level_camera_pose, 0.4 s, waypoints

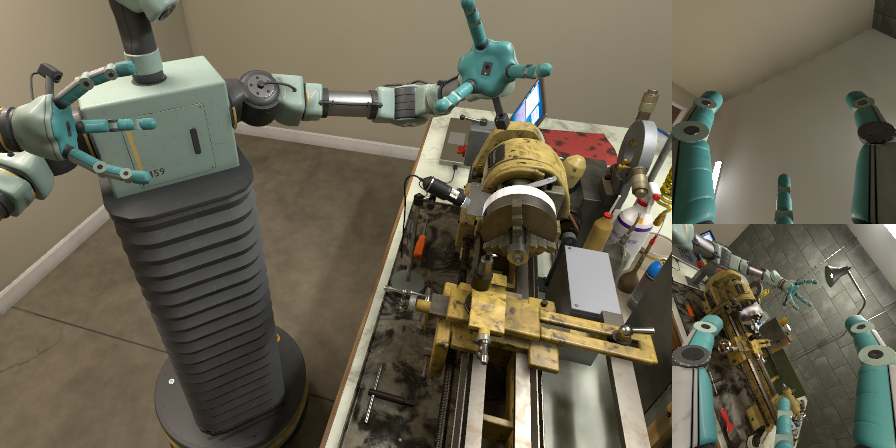R -284 298 584, 97 7 22, 23 -44 -87, 142, tips 0 -82 147, 71 41 147, -71 41 147. L 206 231 640, -37 -42 -83, 91 2 -41, 142, tips 0 82 147, 71 -41 147, -71 -41 147. Camera 930, -1 64 77, 100 1 0
R429575396597507522523456413142t500500500i500500500m500500500 L552558410463458417591502459142t500500500i500500500m500500500

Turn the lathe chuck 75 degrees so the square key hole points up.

L556561399477456413568557454142
